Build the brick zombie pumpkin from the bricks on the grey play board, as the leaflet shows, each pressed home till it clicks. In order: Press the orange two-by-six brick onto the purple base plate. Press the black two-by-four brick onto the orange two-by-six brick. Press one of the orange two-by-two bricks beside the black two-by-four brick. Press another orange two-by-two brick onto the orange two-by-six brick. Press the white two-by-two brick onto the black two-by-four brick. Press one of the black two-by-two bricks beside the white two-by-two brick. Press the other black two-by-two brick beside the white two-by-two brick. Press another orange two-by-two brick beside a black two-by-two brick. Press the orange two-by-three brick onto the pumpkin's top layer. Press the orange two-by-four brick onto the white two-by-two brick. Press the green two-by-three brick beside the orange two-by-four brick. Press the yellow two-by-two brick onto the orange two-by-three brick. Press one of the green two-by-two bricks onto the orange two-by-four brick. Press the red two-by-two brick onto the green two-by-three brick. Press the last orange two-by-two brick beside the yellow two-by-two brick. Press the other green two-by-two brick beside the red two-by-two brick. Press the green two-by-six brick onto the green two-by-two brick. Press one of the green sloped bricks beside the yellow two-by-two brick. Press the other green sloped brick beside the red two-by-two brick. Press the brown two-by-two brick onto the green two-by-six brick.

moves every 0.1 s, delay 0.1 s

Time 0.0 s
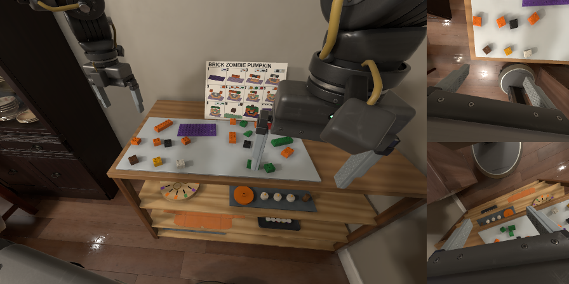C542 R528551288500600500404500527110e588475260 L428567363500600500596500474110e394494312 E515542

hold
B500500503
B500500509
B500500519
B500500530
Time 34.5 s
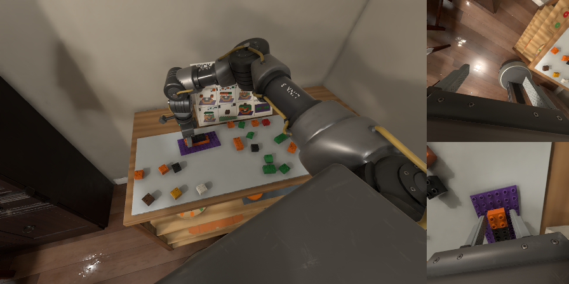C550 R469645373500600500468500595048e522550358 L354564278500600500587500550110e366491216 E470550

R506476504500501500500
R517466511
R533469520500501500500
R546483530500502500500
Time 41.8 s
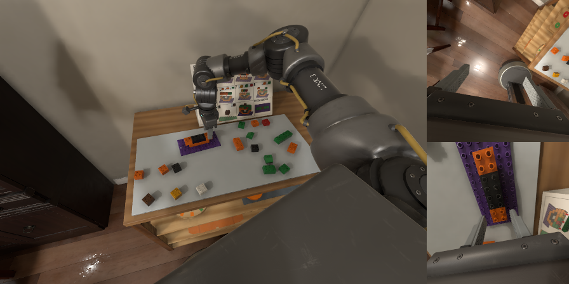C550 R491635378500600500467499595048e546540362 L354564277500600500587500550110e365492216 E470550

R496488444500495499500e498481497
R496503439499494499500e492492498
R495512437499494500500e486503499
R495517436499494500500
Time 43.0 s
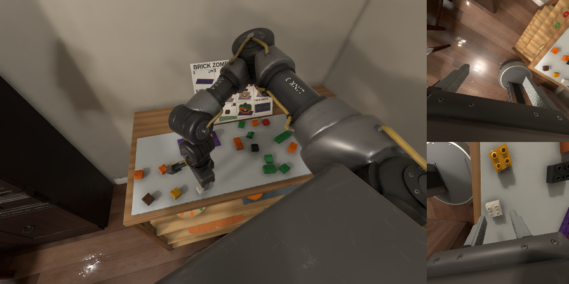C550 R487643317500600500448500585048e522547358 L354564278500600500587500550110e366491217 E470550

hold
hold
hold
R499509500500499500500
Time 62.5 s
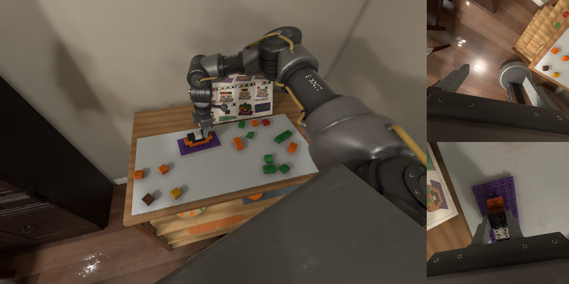C550 R488639379500600500531500405031e540546362 L354564278500600500587500550110e366491217 E470550

R499501499
R499502499
R500506499
R500509499
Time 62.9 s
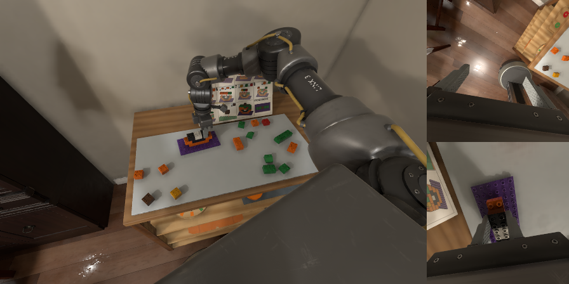C550 R487640379500600501531500405031e540546362 L354564278500600500587500550110e365491217 E470550

R500509499
hold
R500504500
R500502500
R500501499
hold
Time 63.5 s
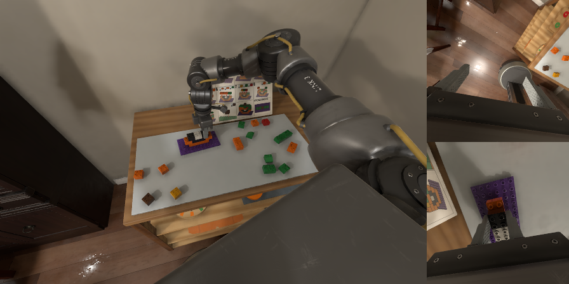C550 R487640379500600500531500405031e540547362 L354564278500600500587500550110e365491217 E470550

hold
hold
R500501499499500500517
hold
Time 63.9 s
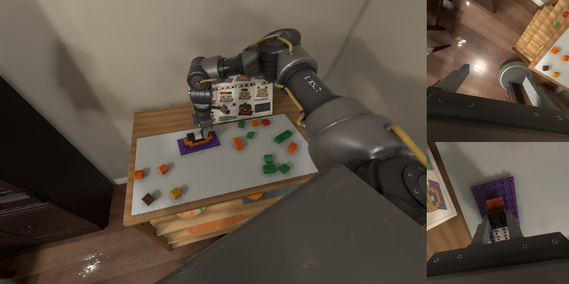C550 R487640379500600500531500405040e540547362 L354564278500600500587500550110e366491217 E470550

hold
hold
R500495500
R500487500
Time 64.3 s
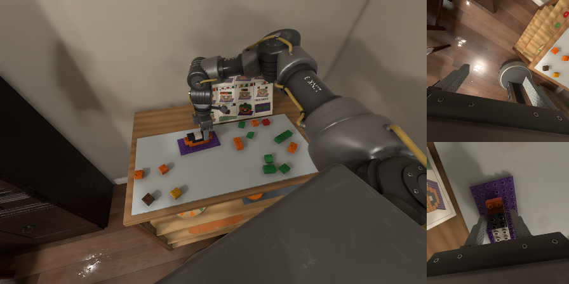C550 R487639379500600500531500405048e540547362 L354564278500600500587500550110e366491216 E470550

R497474497500499500500
R490459491500497500500e497466496
R478461479500494500500e484463493
R463478464500490500500
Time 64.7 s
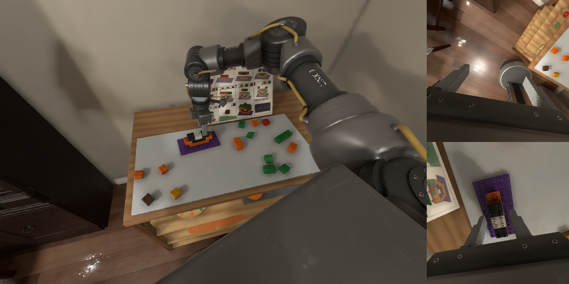C550 R482626374500600500536500407048e538536360 L354564278500600500587500550110e365491217 E470550

R453502454500488500500
R449516451500487500500
R451523453500488500500
R451524452500488500500e446517483
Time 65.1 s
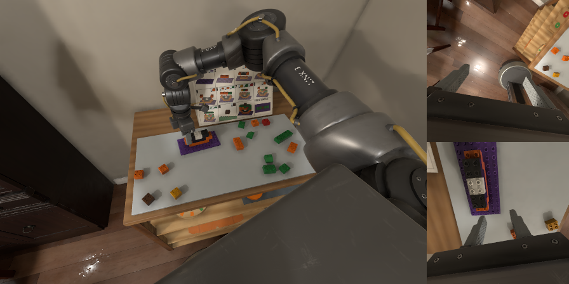C550 R463632355500600500551500414048e521538357 L354564277500600500587500550110e366491216 E470550

R453524455500488500500e448514480
R457524458500487500500
R467522468500489501500
R479518479500492501500
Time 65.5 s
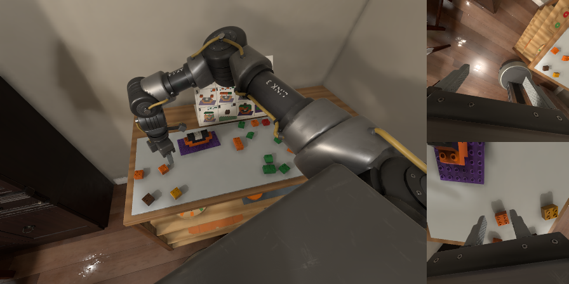C550 R447641341500600500564500423048e503545349 L354564278500600500587500550110e366491217 E470550

R490512491500496501500
hold
hold
R500499500500500500500
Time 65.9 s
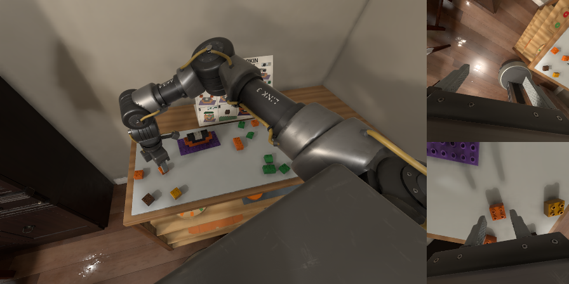C550 R445644339500600500566500425048e500547347 L354564278500600500587500550110e365491217 E470550

hold
R500501500
R501509500
R501517500
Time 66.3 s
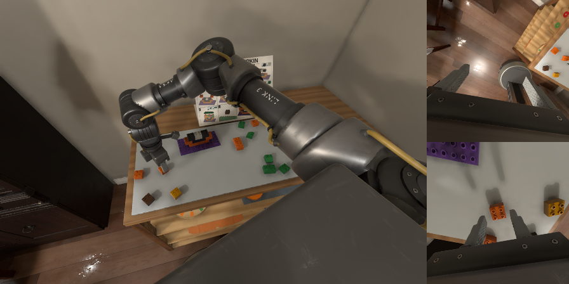C550 R445645339500600500566500425048e499548347 L354564278500600500587500550110e366491217 E470550

R500520499
R500518500
R500511500
hold
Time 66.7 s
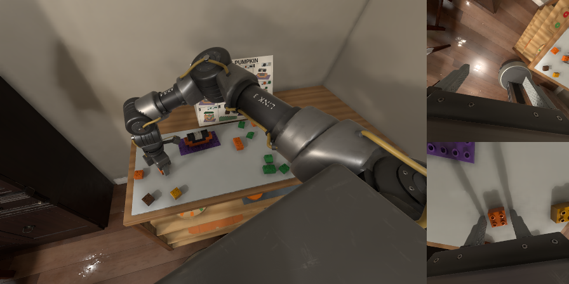C550 R446651339500600500566500425048e499553347 L354564278500600500587500550110e366491216 E470550

hold
hold
R500499500500500500460
R500499500500500500460
R500500500500500500460
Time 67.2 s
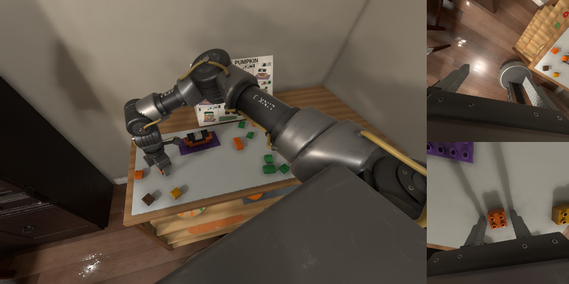C550 R445651339500600500566500425039e499553347 L354564278500600500587500550110e366491217 E470550

hold
R500500500500500500468
hold
R501496501
R501488502
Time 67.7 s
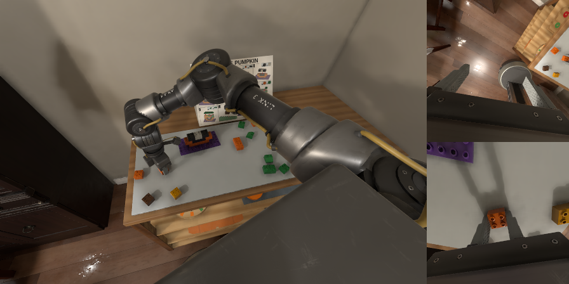C550 R446651339500600500566500425031e499553347 L354564278500600500587500550110e366491217 E470550

R507479512500502500500
R516471527500505500500
R525468544500510500500
R530469553500516500500e536476517
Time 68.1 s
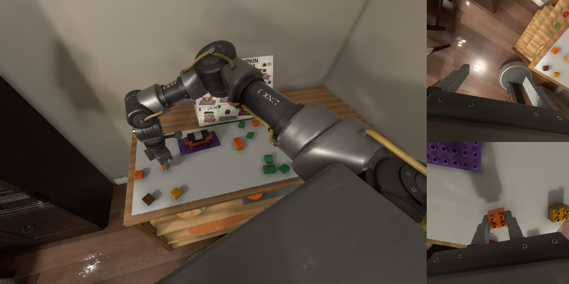C550 R449643346500600500563500422031e506546351 L354564278500600500587500550110e366492217 E470550

R532473556500520500500
R530478553500522500500
R524487542500519500500
R516497527500514500500
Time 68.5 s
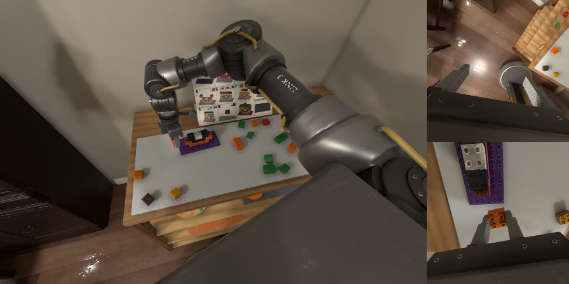C550 R461632366499600500540500409031e518540356 L354564278500600500587500550110e366491217 E470550

R508504513500508499500
R503503505
hold
hold
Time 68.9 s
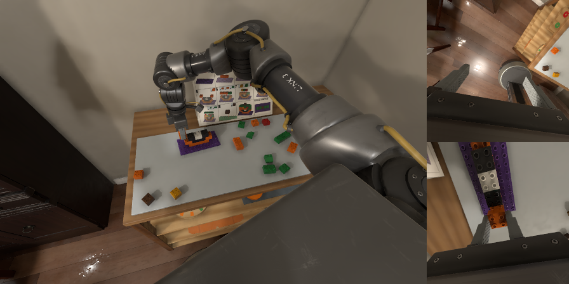C550 R464633371500600500531500405031e519541356 L354564278500600500587500550110e366491216 E470550

hold
R500506500
R499511500
R500514500
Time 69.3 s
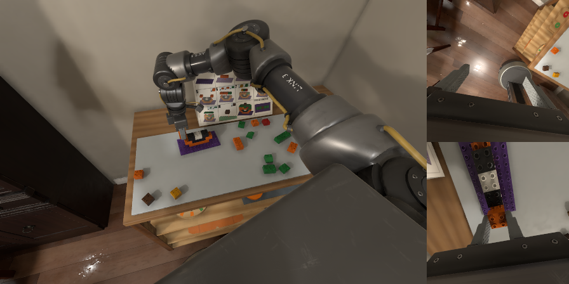C550 R464634372500600500531500405031e518543356 L354564278500600500587500550110e366491217 E470550

R501512501
R502510500
R502508500
R501508500
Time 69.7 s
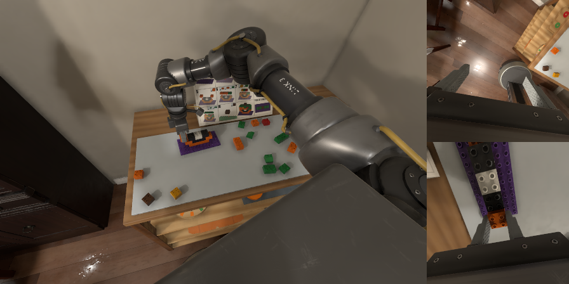C550 R464639372500600500531500405031e518545357 L354564278500600500587500550110e366491217 E470550

R500509500
R500510500
hold
R501508500
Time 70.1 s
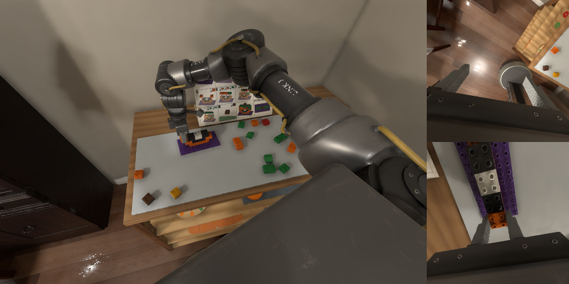C550 R464639372501600500531500405031e517546357 L354564278500600500587500550110e365491217 E470550

R501506500
hold
hold
hold
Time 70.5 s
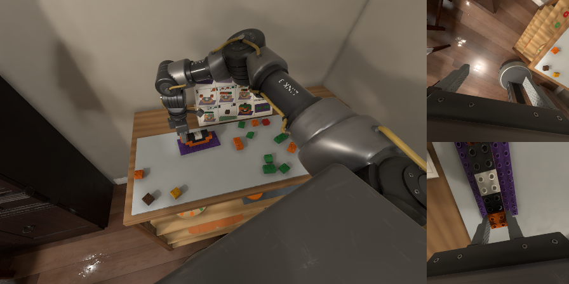C550 R464639372500600500531500405031e518546357 L354564278500600500587500550110e366491217 E470550

R500503500
R501501500
hold
R501502500
R500502501
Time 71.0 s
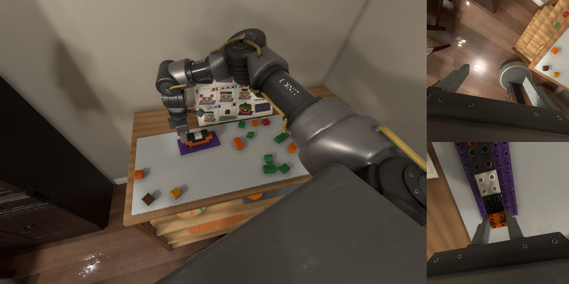C550 R465639372500600500531500405031e519546357 L354564278500600500587500550110e366491216 E470550

hold
R499502501
R499501500
hold
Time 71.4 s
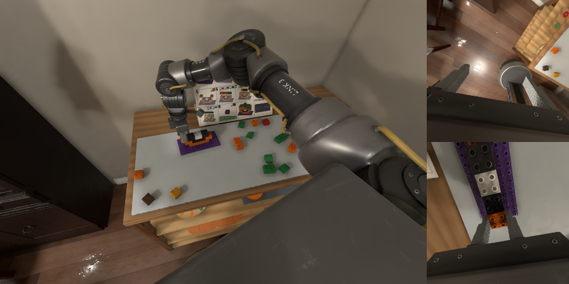C550 R464639372501600500531500405031e518546357 L354563278500600500587500550110e366491217 E470550

R499501499
R500501499
hold
hold
R500502500
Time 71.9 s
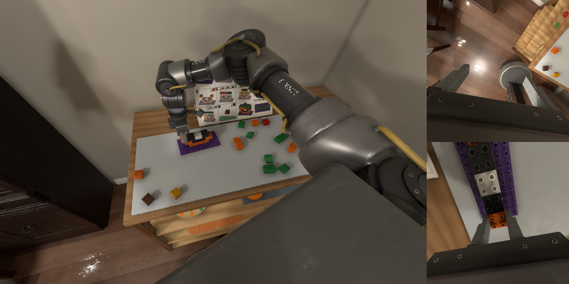C550 R465639372500600500531500405031e518546357 L354564278500600500587500550110e366491217 E470550

R500505500
R500508500
hold
hold
R500504500
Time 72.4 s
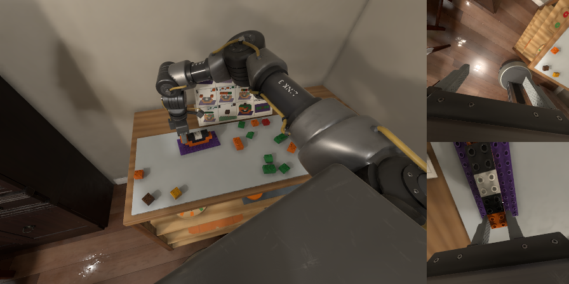C550 R464640372500600500531500405031e518546357 L354564278500600500587500550110e365491217 E470550

R500502500
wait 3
R500500500
hold
hold
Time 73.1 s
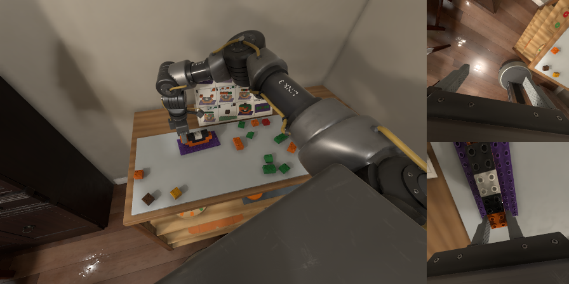C550 R465640372500600500531500405031e518546357 L354564278500600500587500550110e366491217 E470550

hold
R500500500500500500517
hold
hold
hold
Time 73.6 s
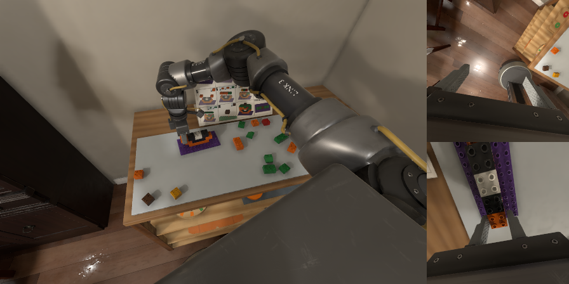C550 R465640372500600500531500405048e518546357 L354564278500600500587500550110e366491217 E470550

hold
hold
R500497500
R500491500
R498479498
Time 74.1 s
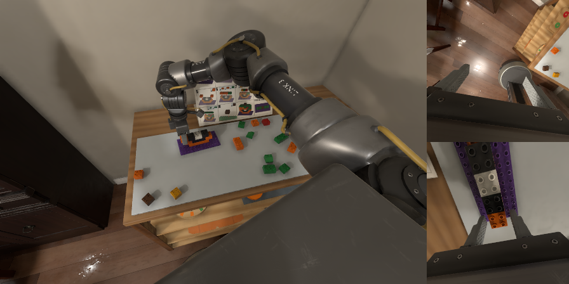C550 R464638372500600500531500405048e519545357 L354564278500600500587500550110e366491216 E470550

R491463492500501500500
R480459482500503500500e488468491
R465474467500505500500e470477484
R455497457500506500500e459494480
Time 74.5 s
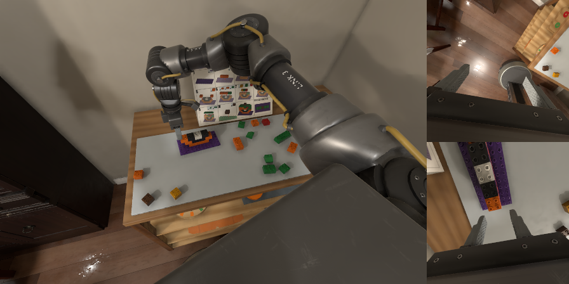C550 R457626365500600500528500404048e513536354 L354563278500600500587500550110e365491217 E470550

R449514453500506500500
R449522454500506500500
R449525453500507500500
R452524455500507500500
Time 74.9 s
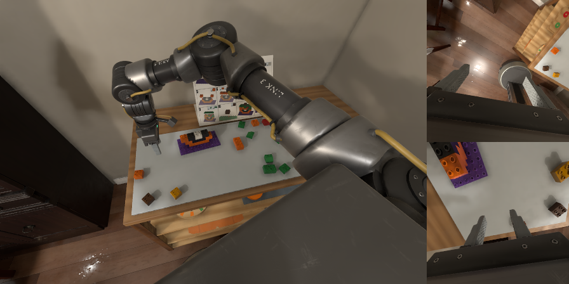C550 R438633347500600500519500402048e495542343 L354564277500600500587500550110e366491216 E470550

R456523459500507501500
R464522466500506501500
R476519478500504500500
R488514489500502500500
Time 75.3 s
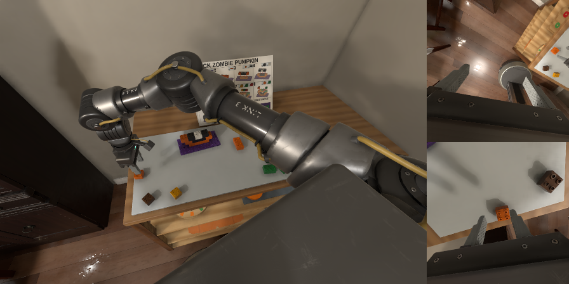C550 R423641334500600500511500401048e480551331 L354564278500600500587500550110e366491217 E470550

R495507496
hold
hold
hold
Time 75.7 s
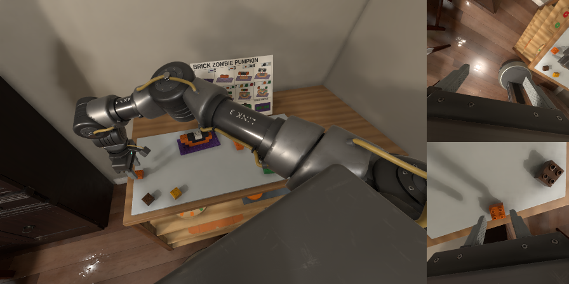C550 R422643333500600500511500401048e479552329 L354563278500600500587500550110e366491217 E470550

R500509500
R500518500
R500522500
R500517500
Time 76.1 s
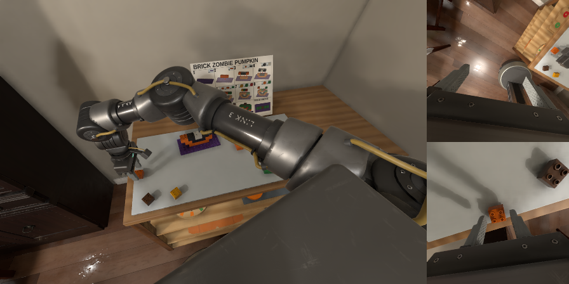C550 R422648333500600500511500401048e478556329 L354563278500600500587500550110e366491217 E470550

R500510500
hold
hold
hold
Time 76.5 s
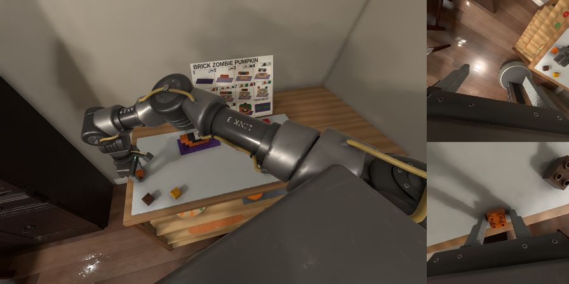C550 R422651333500600500511500401048e478558328 L354563278500600500587500550110e366491217 E470550

R500499500500500500460
R500500500500500500460
R500500500500500500460
R500500500500500500460
hold
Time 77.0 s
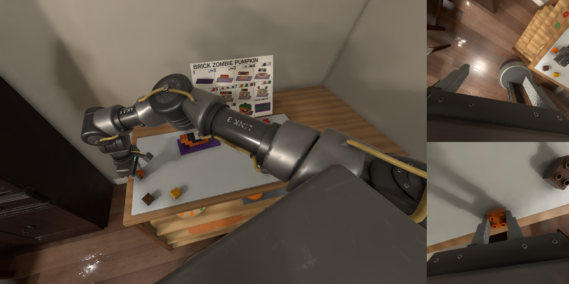C550 R421651333500600500511500401031e478558328 L354564278500600500587500550110e366491217 E470550

hold
R501496500
R501488500
R508476505e510479512
R520465513500499500500e521468525
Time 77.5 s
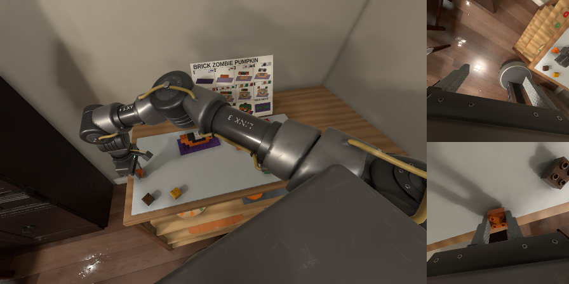C550 R422647333500600500511500401031e479555330 L354564278500600500587500550110e366491217 E470550

R535463524500498500500
R548471532499496500500
R556481537499495500500
R560487541499495500500
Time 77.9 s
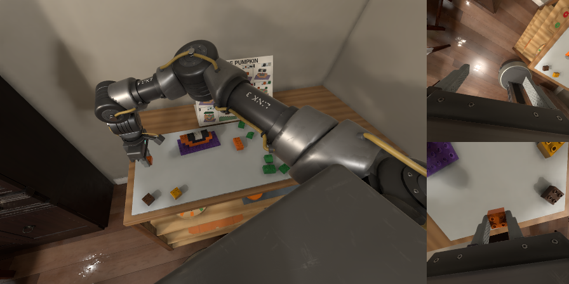C550 R439635344499600500515500401031e496544345 L354564278500600500587500550110e365492217 E470550

R559490540500496499500
R559491539500496499500e555486526
R559490539500496499500
R560490540500495500500
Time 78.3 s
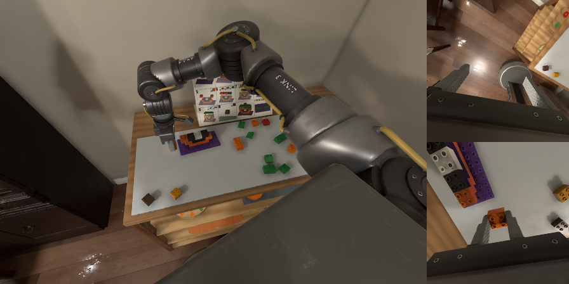C550 R464631361500600500522500402031e518539356 L354564278500600500587500550110e366491217 E470550

R560490540500495500500
R560491540500495500500
R557496537500496499500e548493507
R551502533500496499500e540496504
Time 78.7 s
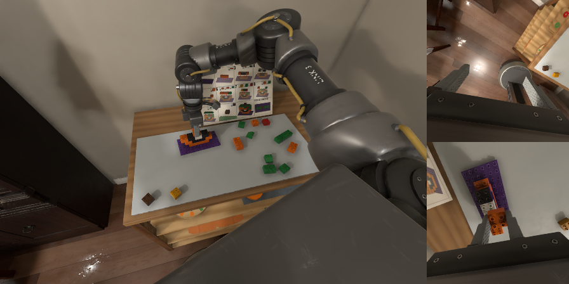C550 R487629376500600500528500404031e539536361 L354563278500600500587500550110e365491216 E470550

R539508526500496499500
R523513516500497500500
R508513506
R502508502
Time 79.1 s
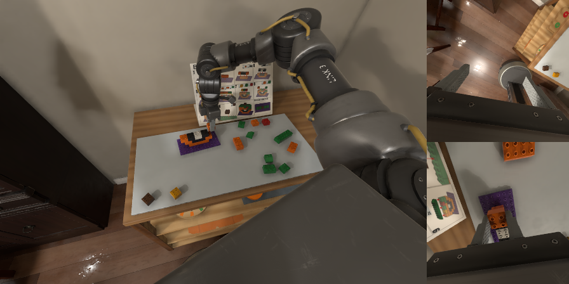C550 R495633382500600500531500405031e547538361 L354563277500600500587500550110e366491216 E470550

R500502500
hold
hold
R500505500
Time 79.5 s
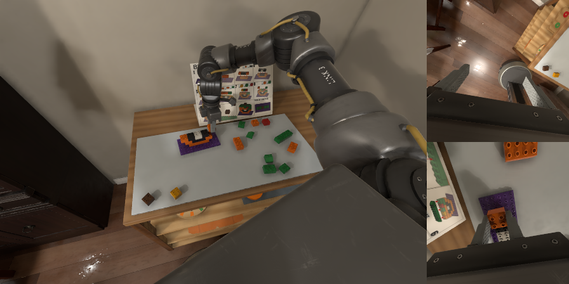C550 R495633382500600500531500405031e547538362 L354563278500600500587500550110e366491217 E470550

R500511500
R499514500
R498512499
R498509499
